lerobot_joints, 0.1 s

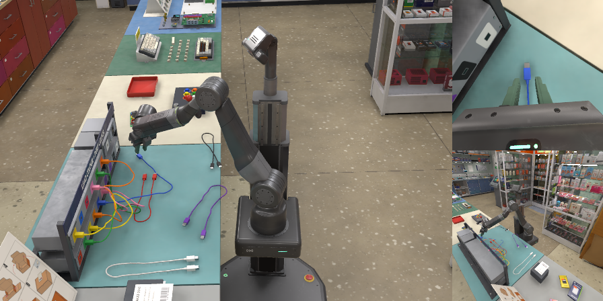R joints 105 36 77 -17 47 42, -203 -562 54, -29 -28 -92, -68 73 0, 28. Torso joints 315. Base. Camera 1596 -13 1228, -83 -8 -54, -8 100 -3
{"j1.pos": 104.8, "j2.pos": 36.3, "j3.pos": 77.1, "j4.pos": -16.9, "j5.pos": 47.3, "j6.pos": 41.5, "grip.pos": 25, "t1.pos": 314.9, "forward.pos": 0.0, "left.pos": 0.0, "turn_left.pos": 0.0}

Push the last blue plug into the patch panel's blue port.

{"j1.pos": 104.1, "j2.pos": 37.2, "j3.pos": 82.1, "j4.pos": -26.6, "j5.pos": 38.9, "j6.pos": 52.2, "grip.pos": 25, "t1.pos": 314.9, "forward.pos": 0.1, "left.pos": -0.1, "turn_left.pos": 0.0}
